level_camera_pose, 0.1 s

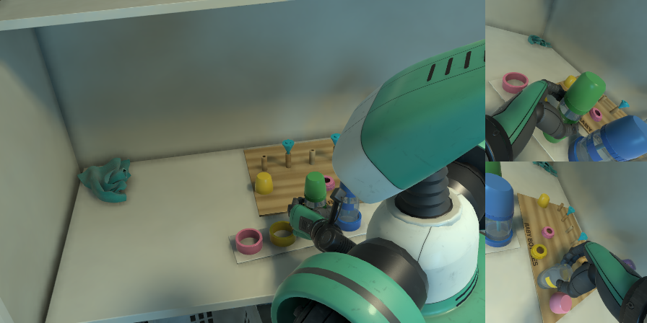R 365 761 1068, 0 100 1, -80 0 60, 31, tips 15 22 124, 24 67 125, 6 69 125, -10 40 63, -21 39 57. L 128 792 917, 36 42 83, 92 -1 -39, 46, tips 16 -11 124, 24 -71 125, 6 -73 126, -10 -43 56, -22 -42 51. Base. Camera 883, -4 57 82, 100 6 0
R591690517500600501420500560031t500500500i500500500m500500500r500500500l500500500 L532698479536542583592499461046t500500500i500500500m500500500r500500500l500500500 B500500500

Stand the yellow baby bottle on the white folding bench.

R591690517500600501420500560016t501511497i499495498m500493498r500500498l501501498 L532698480535544583592499461031t500480497i499508498m500511497
